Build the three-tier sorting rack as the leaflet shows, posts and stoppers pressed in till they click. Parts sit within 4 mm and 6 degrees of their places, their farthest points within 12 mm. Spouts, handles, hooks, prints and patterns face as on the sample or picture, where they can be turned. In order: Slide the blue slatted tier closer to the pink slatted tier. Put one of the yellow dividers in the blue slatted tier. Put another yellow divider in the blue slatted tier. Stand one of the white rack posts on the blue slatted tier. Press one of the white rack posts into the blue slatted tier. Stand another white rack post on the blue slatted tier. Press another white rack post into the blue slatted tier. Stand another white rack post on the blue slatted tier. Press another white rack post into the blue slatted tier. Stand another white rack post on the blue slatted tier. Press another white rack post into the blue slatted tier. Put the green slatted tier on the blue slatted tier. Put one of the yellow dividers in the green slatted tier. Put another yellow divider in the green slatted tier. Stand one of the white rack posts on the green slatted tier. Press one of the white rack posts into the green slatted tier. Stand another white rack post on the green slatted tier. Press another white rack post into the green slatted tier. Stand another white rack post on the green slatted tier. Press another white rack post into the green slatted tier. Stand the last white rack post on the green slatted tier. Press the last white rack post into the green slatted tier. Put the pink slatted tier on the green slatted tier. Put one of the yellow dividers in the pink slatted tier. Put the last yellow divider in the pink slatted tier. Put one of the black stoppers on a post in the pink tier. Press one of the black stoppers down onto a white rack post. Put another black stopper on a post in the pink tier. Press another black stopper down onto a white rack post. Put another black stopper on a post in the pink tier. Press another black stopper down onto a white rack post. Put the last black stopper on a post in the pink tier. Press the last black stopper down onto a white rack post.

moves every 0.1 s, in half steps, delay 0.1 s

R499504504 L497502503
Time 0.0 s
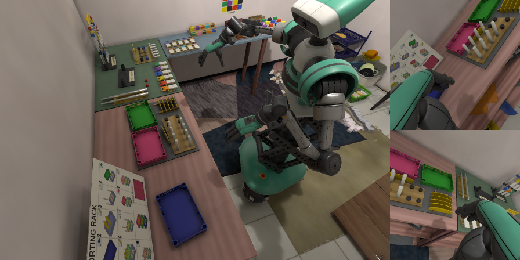C549 R516643492499600500400499506096t515488623i521606624m504606625r487607622l472604602e571629568 L542667384500600499600500495096t515512623i521394624m504394625r487393622l472396602e620675361

hold
R496506499497500497500
R496508494493500496500
R496512488487500494500e484494480
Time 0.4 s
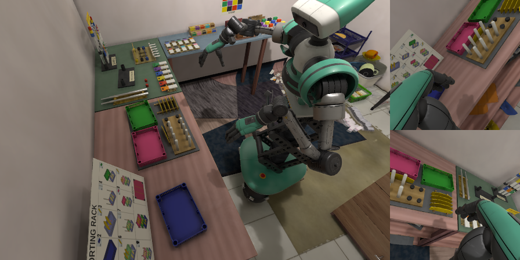C549 R516644491501600498400501506096t515488623i521606624m504606625r487607622l472604602e571629568 L542667384500600500600500495096t515512623i521394624m504394625r487393622l472396602e620675361

R496516482482500490500e485492482
R496518475479502487500e484492480
R496518469474502483500e482494477
R496518463467504480500e484496480
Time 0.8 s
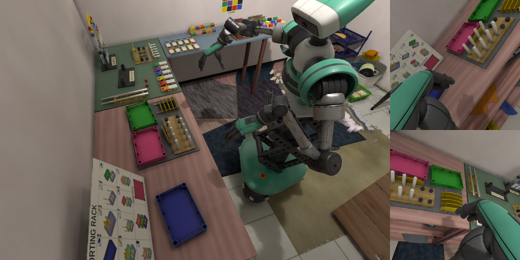C549 R516646486508599486401509506096t515488623i521606624m504606625r487607622l472604602e571629567 L542667384499600500600501495096t515512623i521394624m504394625r487393622l472396602e620675361

R495518458461506476500e484496480
R494514454456510473500e486496480
R494506449453514470500e486496480
R493500447448518466500e486498480
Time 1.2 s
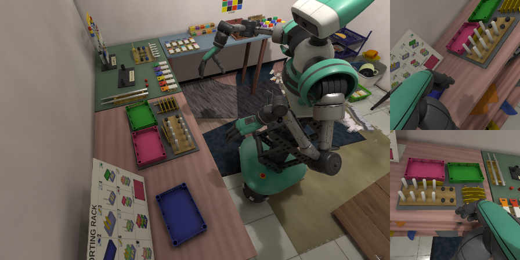C549 R516648476523588459404528506096t515488623i521606624m504606625r487607622l472604602e571629567 L542667384499600500600500495096t515512623i521394624m504394625r487393622l472396602e620675361

R486492447443522462500e487500483
R475482447436526457500e487498483
R463472452433532454500e487498483
R450460462431540449500e489500484
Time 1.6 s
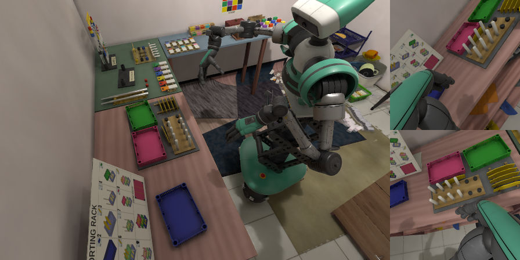C549 R513644463534555424417556503096t515488623i521606624m504606625r487607622l472604602e570630565 L542667384500600500600500495096t515512623i521394624m504394625r487393622l472396602e620675361

R434450476426544443500e489500484
R414444492423550440500e490498486
R392444512420556437500e490498486
R377448533417560438500e490500486
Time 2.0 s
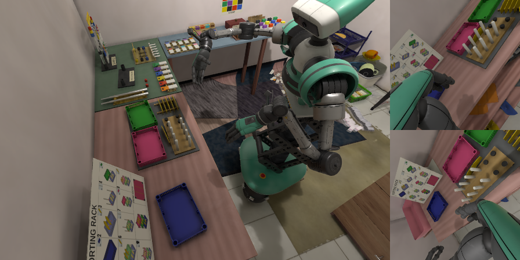C549 R498630457515497401445583489096t515488623i521606624m504606625r487607622l472604602e569632564 L542667384500600500600500495096t515512623i521394624m504394625r487393622l472396602e620675361

R385460533424556456500e492506487
R423476508443544487500e492514485
R470486475464532520500e492520480
R504484457475528538500e492522478
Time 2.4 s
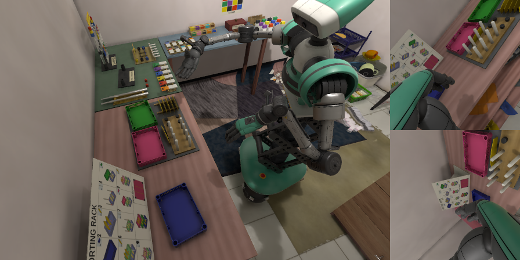C549 R478621461477452415456583465096t515488623i521606624m504606625r487607622l472604602e568635562 L542667385500600499600500495096t515512623i521394624m504394625r487393622l472396602e620675361

R522482455479530544500 L496500505
R530480466480532542500
R537476477478534539500e493522477
R544474489475538536500e492520474
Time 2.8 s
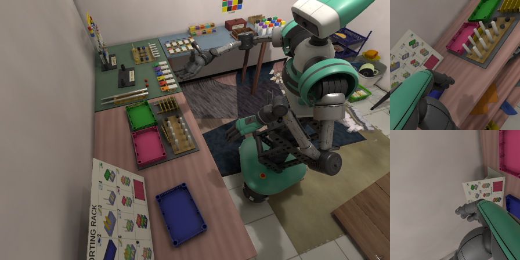C549 R483615453477434429427560467096t515488623i521606624m504606625r487607622l472604602e569644558 L542667384500600500600500495096t515512623i521394624m504394625r487393622l472396602e620675361

R547476503475542532500
R552476515474544527500
R553480531472546520500
R533486545454538497500e494536454
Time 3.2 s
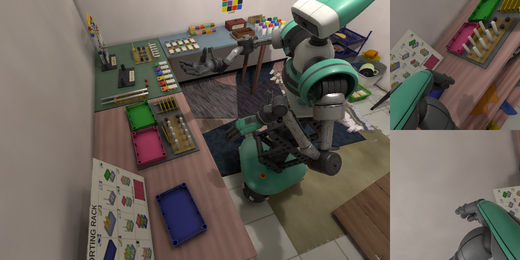C549 R495608455474416452408537486096t515488623i521606624m504606625r487607622l472604602e570652555 L542667384500600500600500495096t515512623i521394624m504394625r487393622l472396602e620675361

R487496546425514466500e483520444
R444508534405486449500e470500437
R426518519400474445500e468486439
R427528511402472446500e469482441
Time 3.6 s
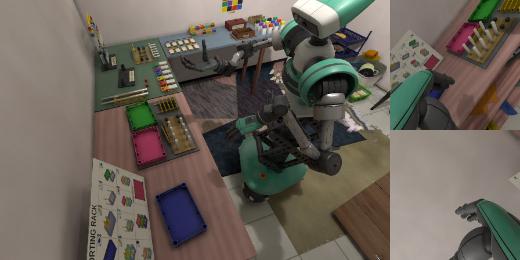C549 R489608463451413496419547466096t515488623i521606624m504606625r487607622l472604602e568654549 L542667384499600499600500495096t515512623i521394624m504394625r487393622l472396602e620675361

R437530504403474450500e470480444
R446536497402478452500e472480444
R455536489404482453500e475478443
R462536481406486454500e477476444
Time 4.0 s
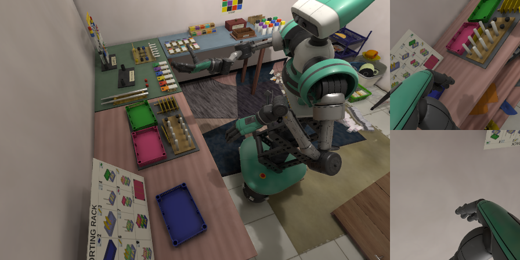C549 R476615465423447536443532424096t515488623i521606624m504606625r487607622l472604602e564651542 L542667385500600499600500495096t515512623i521394624m504394625r487393622l472396602e620675361

R472538476410490455500e480476447
R480538470411492457500e482476447
R486534468415496459500e484476448
R491532463419498460500e486476449
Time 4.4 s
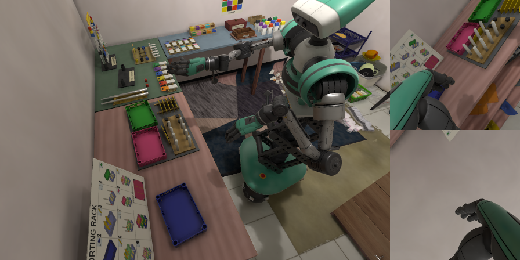C549 R471624459412502547453493412096t515488623i521606624m504606625r487607622l472604602e560647535 L542667384499600500600500495096t515512623i521394624m504394625r487393622l472396602e620675361

R498532463423502459500e487476451
R501536466425508458500e489478452
R504546476431514456500e490482454
R506560489436522451500e493488458
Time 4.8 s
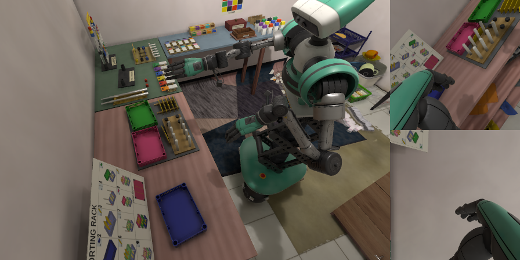C549 R471633451421550536443463427096t515488623i521606624m504606625r487607622l472604602e558643529 L542667384500600500600500495096t515512623i521394624m504394625r487393622l472396602e620675361

R510572501444528447500e496492461
R515576505448534447500e498494461
R519572506456534449500e498494463
R523566506463534454500e499494466
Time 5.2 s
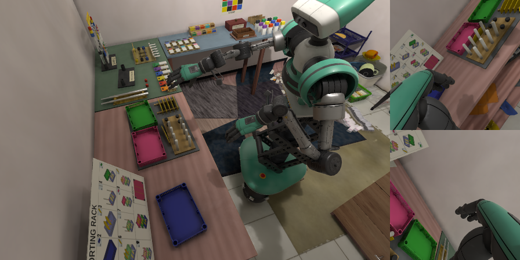C549 R476648450453586522417465457096t515488623i521606624m504606625r487607622l472604602e558642525 L542667384499600499600500495096t515512623i521394624m504394625r487393622l472396602e620675361

R524556504470530458500e498494468
R524546504475528462500e498492468
R522540503477526467500e499494470
R521532501482522473500e499492472
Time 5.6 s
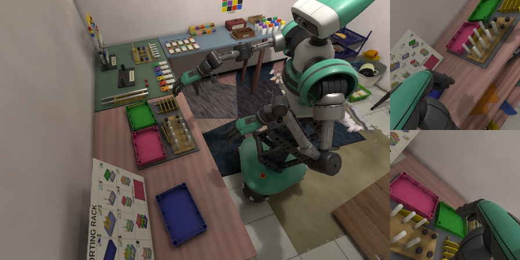C549 R482659449483598509403485482096t515488623i521606624m504606625r487607622l472604602e558643522 L542667384500600500600500495096t515512623i521394624m504394625r487393622l472396602e620675361

R516526501486518478500e498494474
R512520502491514484500e498494474
R508514503494508487500e499492477
R504508501498504493500
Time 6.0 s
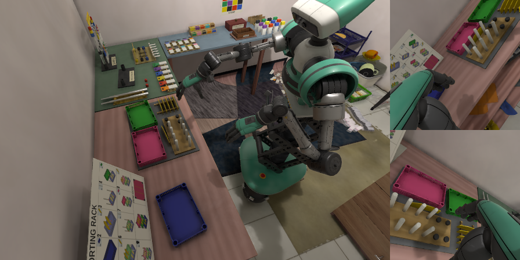C549 R486663449498600501400498495096t515488623i521606624m504606625r487607622l472604602e558643521 L542667384500600500600500495096t515512623i521394624m504394625r487393622l472396602e620675361

R501506503499502497500
hold
hold
hold
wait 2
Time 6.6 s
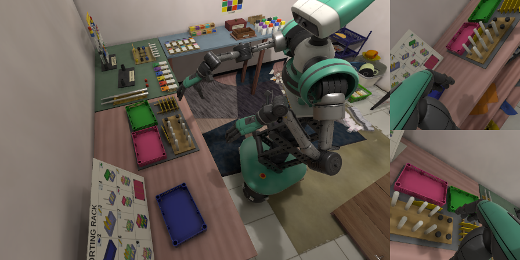C549 R487664449500600500400500496096t515488623i521606624m504606625r487607622l472604602e558643520 L542667384500600500600500495096t515512623i521394624m504394625r487393622l472396602e620675361

R496506505
hold
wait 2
B500501501
B504506509
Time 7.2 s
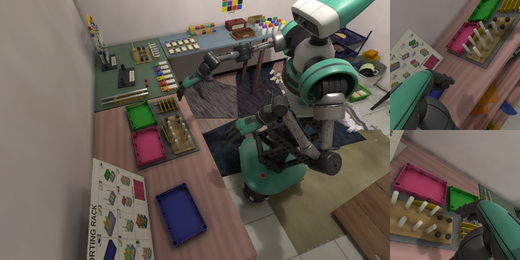C549 R487664449500600500400500496096t515488623i521606624m504606625r487607622l472604602e558643521 L542667384500600500600500495096t515512623i521394624m504394625r487393622l472396602e620675361

B511515523
B519527540
B525537554
B530545564
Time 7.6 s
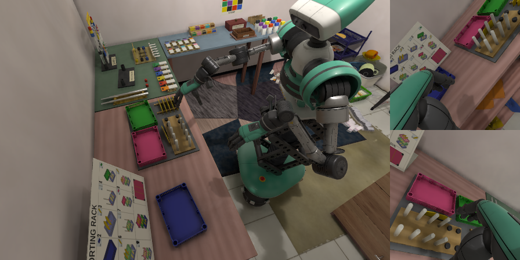C549 R483664431499600499401499488096t515488623i521606624m504606625r487607622l472604602e551643511 L544666371499600499600501503096t515512623i521394624m504394625r487393622l472396602e622675355

B532549571
B533550573
B531547570
B528542562
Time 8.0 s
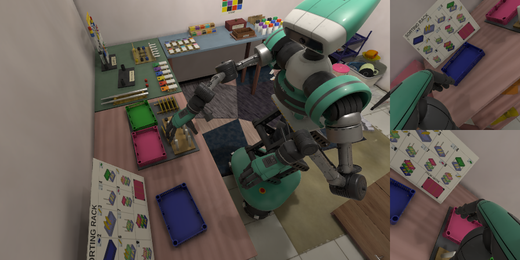C549 R479664380500600500405500468096t515488623i521606624m504606625r487607622l472604602e530643474 L550667333500600500597500523096t515512623i521394624m504394625r487393622l472396602e631675335

B523534551
B517523536
B509511518
hold
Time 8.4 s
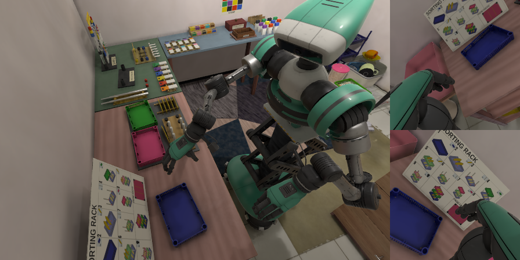C549 R481666348501600500410501456096t515488623i521606624m504606625r487607622l472604602e520642440 L557667311500600500594500535096t515512623i521394624m504394625r487393622l472396602e642676323

hold
hold
hold
hold
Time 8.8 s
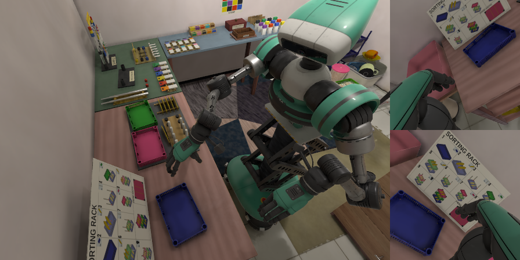C549 R483664348500600500410500456096t515488623i521606624m504606625r487607622l472604602e520642439 L559667311500600499593500536096t515512623i521394624m504394625r487393622l472396602e643676323

hold
hold
hold
hold
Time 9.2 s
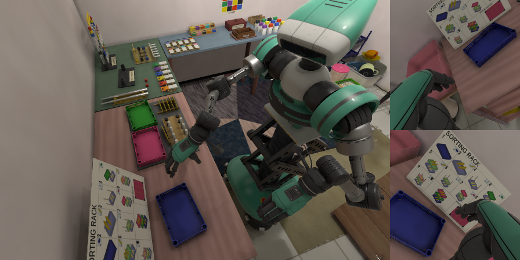C549 R483665347500600500410500456096t515488623i521606624m504606625r487607622l472604602e520642439 L559667311500600500593500536096t515512623i521394624m504394625r487393622l472396602e642676323

hold
hold
Rr500498500
Ri501500500m501500500r500475500l501490505
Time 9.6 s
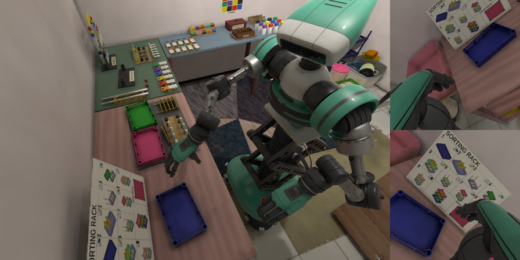C549 R483665347500600500410500456096t515488623i521606624m504606625r487607622l472604602e520642439 L559667311500600499593500536096t515512623i521394624m504394625r487393622l472396602e642676323

Ri502500500m502500500r501445484l504460505
Ri502500500r502442458l507438483
Rr502464447l506450456
Rr501489464l503478457
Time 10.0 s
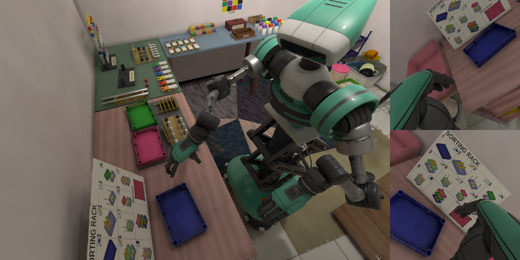C549 R483665347500600500410500456096t515488623i523606624m506606625r489541581l478540586e520642439 L559667311500600499593500536096t515512623i521394624m504394625r487393622l472396602e642676323

Rr501499486l500499478
Rr500501497l500500494
R500502500t500503501i500494501m500497500r500500498l500500496
R500510500t500509501i500488501m500491500
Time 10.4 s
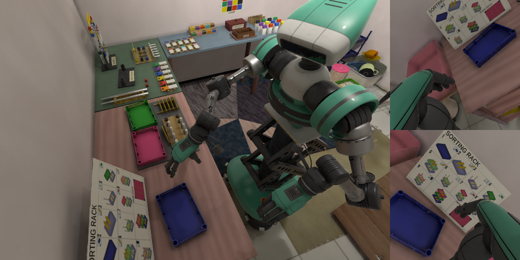C549 R483665347500600500410500456096t515488623i523605624m506606625r490541567l478538563e520642439 L559667311500600499593500536096t515512623i521394624m504394625r487393622l472396602e642676323

R502524501t500512501i501486501m500488500
R502546501t500512500i501488500m500488500
R500568500t500511500i500489500m500488500
R500588500t500512500i500489500m500488500
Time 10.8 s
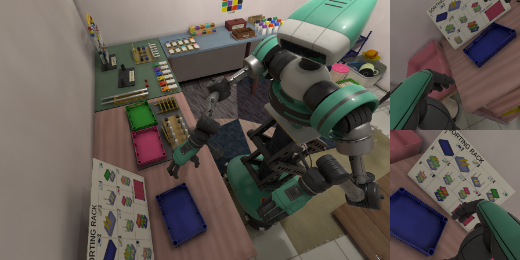C549 R483674347500600500410500456070t515503624i524586626m506590625r490540566l478539560e521646440 L559667311500600499593500536096t515512623i521394624m504394625r487393622l472396602e642676323

R500598500t500514500i500489500m500488500
R503602499t500512500i500488500m500488500
R503600499t500510500i500488500m500488500e515532505
R503590499t500509500i500487500m500488500
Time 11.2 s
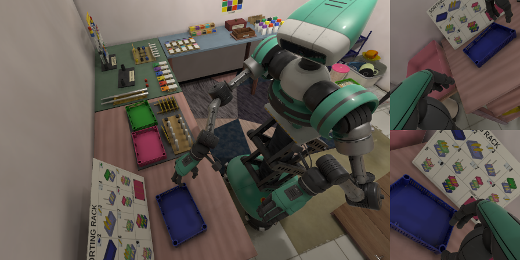C549 R483692347500600500410500456043t515517624i524573626m506577625r490540566l478539560e523653441 L559667311500600499593500536096t515512623i521394624m504394625r487393622l472396602e642676323

R500576500t500509500i500494500m501488500
R502554501t500510500i500495500m501495500
R500530500t500504500m500496500
R500512500t500504500m500498500
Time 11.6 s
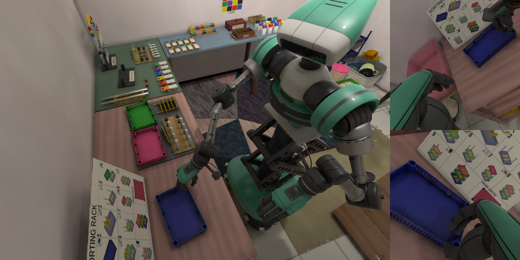C549 R483706347500600500410500456020t515529625i524563626m507565626r490540566l478539560e527658441 L559667311500600499593500536096t515512623i521394624m504394625r487393622l472396602e642676323

Rt500503499i499497499m500497499l501501499
Rt500508497i499496498m500495498r500500498l501501498
Rt500501500i500501500m500499500r500500501l501500500
Rm500501501r500500501
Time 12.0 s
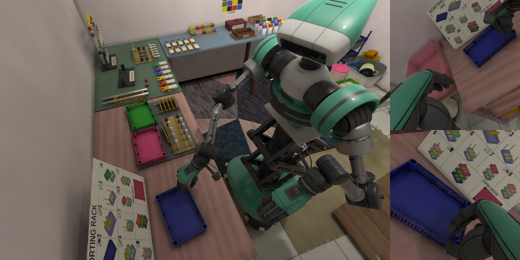C549 R483707347500600500410500456011t515534623i523560624m506560624r490540565l479539559e527658441 L559667311500600499593500536096t515512623i521394624m504394625r487393622l472396602e642676323

Rl500500501
R502498501
R503496499
R503496499
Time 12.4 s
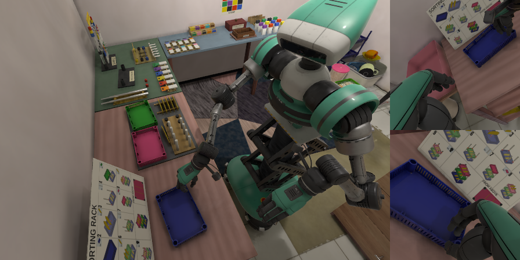C549 R483707347500600500410500456016t515531624i524563626m507562625r490540566l479539560e527658441 L559667311500600499593500536096t515512623i521394624m504394625r487393622l472396602e642676323

hold
hold
R499510502
R497520501
R497532501502500501500
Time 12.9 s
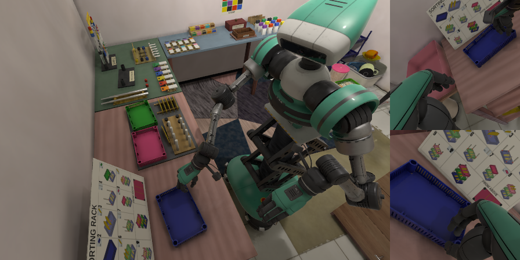C549 R483707347500600500410500456016t515531624i524563626m507562625r490540566l479539560e527659441 L559667311500600499593500536096t515512623i521394624m504394625r487393622l472396602e642676323

R497538501e501500498
R499538502e496496499
R499532502e496496499
R500524500e499498497
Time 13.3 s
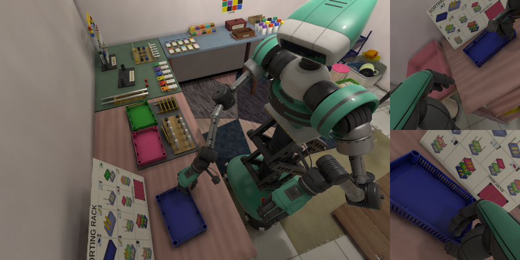C549 R483714347500600501410500456016t515531624i524563626m507562625r490540566l479539560e527659441 L559667311500600499593500536096t515512623i521394624m504394625r487393622l472396602e642676323

R502520501e501498498
Re500498500
R500504500
hold
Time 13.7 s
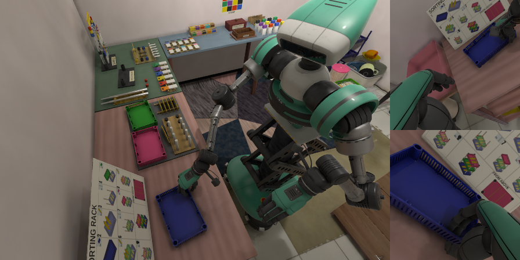C549 R483718347500600500410500456016t515531624i524563626m507562625r490540566l479539560e527658440 L559667311500600499593500536096t515512623i521394624m504394625r487393622l472396602e642676323

hold
Rt500503500i500497500m500497500
Rt500505500i500495500m500495500
Rt500505500i500494500m500494500e496492501
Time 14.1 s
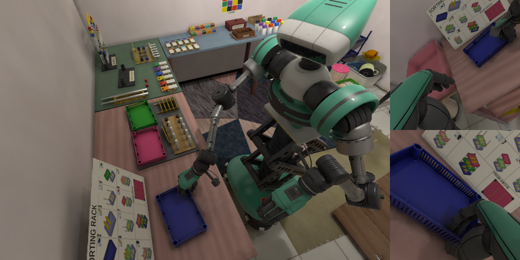C549 R483719347500600501410500456013t515533624i524561626m507560626r490540566l479539560e527658440 L559667311500600499593500536096t515512623i521394624m504394625r487393622l472396602e642676323

Rt500505500i500494500m500494500
Rt500504500i500494500m500494500
R500500500t500504500i500494500m500495500
Rt500502500i500497500m500499500
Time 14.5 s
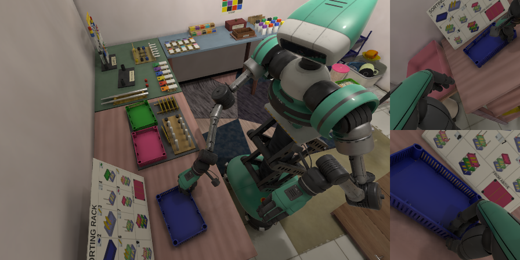C549 R483719347500600501410500456001t515538625i524554626m507554626r490540566l479539560e527657440 L559667311500600499593500536096t515512623i521394624m504394625r487393622l472396602e642676323

Rt501513495i498494497m499494496r500500499l500500499
R500502500t503525489i497489494m499489493r500500497l500500497e494494500
Rt504533483i496485492m498485491l501500497e494492500
R500500500r500500497
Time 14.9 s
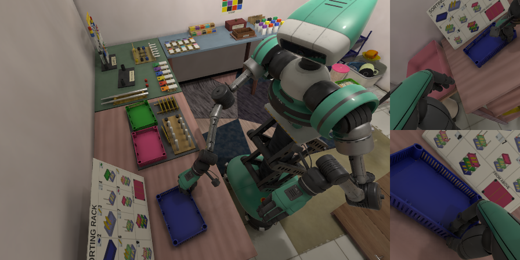C549 R483719347500600501410500456000t515540624i524552625m507552625r490540564l478539558e526657440 L559667311500600499593500536096t515512623i521394624m504394625r487393622l472396602e642676323

Ri496484493m497485492r500500497l501501497
Rm496485491
Rm497484491r500500497l500500498
Rr500501497l500500498
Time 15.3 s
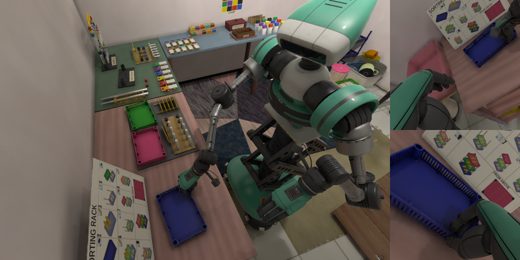C549 R483719347500600501410500456000t515540624i524552625m507552625r490540561l479540555e526656440 L559667311500600499593500536096t515512623i521394624m504394625r487393622l472396602e642676323

hold
Rr500501498l500501498
hold
hold
R504500512500502500500r500501498l500501499
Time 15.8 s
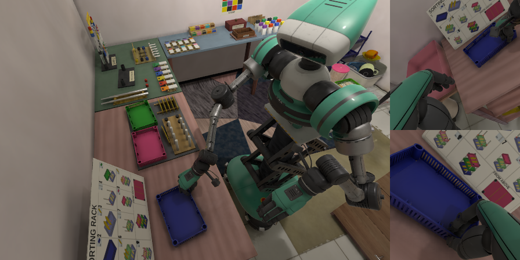C549 R483719347500600500410500456000t515540624i524552625m507552625r490541558l478541552e526656440 L559667311500600499593500536096t515512623i521394624m504394625r487393622l472396602e642676323

R508500526500506500500
R514500545500512500500
R520500560501516498500r499502499l500500499
R523500571501514498500
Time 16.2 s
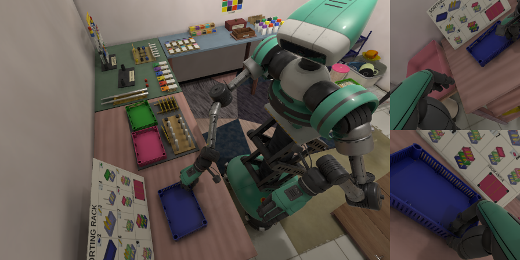C549 R486719355499600500407500462000t515540624i524552625m507552625r490542556l478542551e524659449 L559667311500600499593500536096t515512623i521394624m504394625r487393622l472396602e642676323

R522500573501512498500
R524500573500510500500
R524500572500510500500e492506567
R524500573501510498500
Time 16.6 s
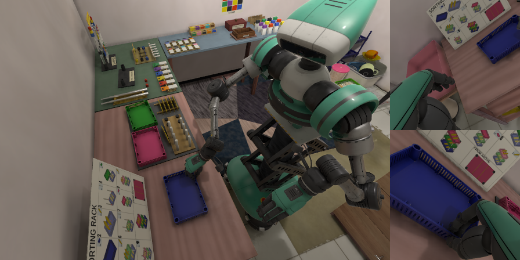C549 R491719370499600500405499470000t515540624i524552625m507552625r489543555l478542551e522662463 L559667311500600500593500536096t515512623i521394624m504394625r487393622l472396602e642676323

R522500573501510498500
R523500571503510499500
R522500566503508499500
R516500552501506498500
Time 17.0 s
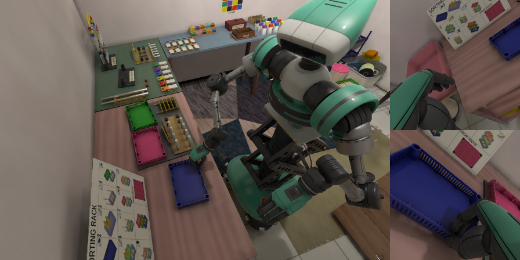C549 R495719385500600500403500476000t515540624i524552625m507552625r489543555l478542551e523663476 L559667311500600499593500536096t515512623i521394624m504394625r487393622l472396602e642676323

R511500535500504500500
R507500517
R503500505
hold
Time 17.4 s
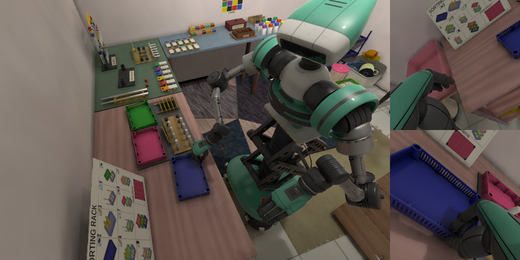C549 R497719389499600500402500478000t515540624i524552625m507552625r489543555l478542551e523663481 L559667311500600499593500536096t515512623i521394624m504394625r487393622l472396602e642676323

hold
Rt502517494i498492497m499492496 L500488500e500490487
Rt499500500i500499500m500499500 L500474500e499476472
R500498500t500499500i500501500m500501500 L502450501e500454449
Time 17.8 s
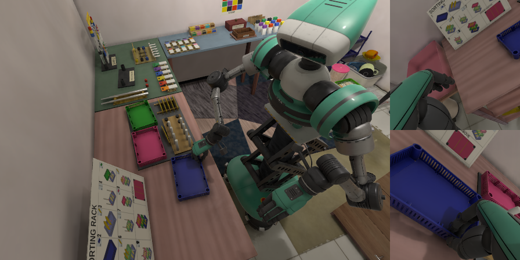C549 R497719389500600500402500478000t515539624i524552626m507552625r489543555l478542551e523663481 L559665311500600499593500536096t515512623i521394624m504394625r487393622l472396602e642676322

Rt500499500i500502500m500502500 L501430498e503428434
R500496500t500499499i500502499m500502499 L500412494e507400424
R500492500t500498499i500503499m500503499 L494410485e509388429
R500482500t500496500i500505500m500505500r500498504l501499503e494490500 L484458465e509428461
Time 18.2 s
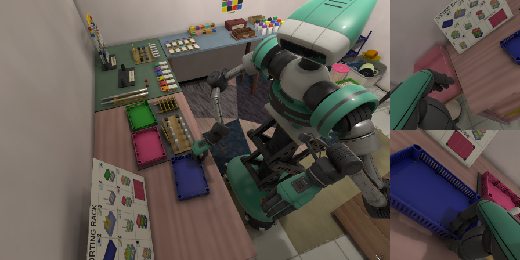C549 R497718389500600500402500478003t515537624i524554625m507555625r489543555l478542551e523663481 L559650310500600499594500535096t515512623i521394624m504394625r487393622l472396602e643662310

R499470502t500497500r500499503e491486501 L474516440
R495448509t500499500r500498506l501498506e489478509 L469558428
R488428517r500499504l500499503e485472518 L471572429502502501500
R475418536 L474570439
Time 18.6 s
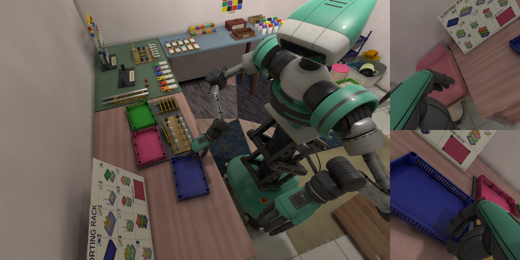C549 R496710390500600500402500478010t515534624i524559625m507559625r490541561l478540555e522661482 L553654298500600500594500535096t515512623i521394624m504394625r487393622l472396602e645654306

R463418555500498500500r500500502l500500502 L479564449e497526514
R454424569r500500502 L485546463e494522511
R450432574500498500500r500500502 L491530478
R445454583500496500500r500500502l501500502 L496514488
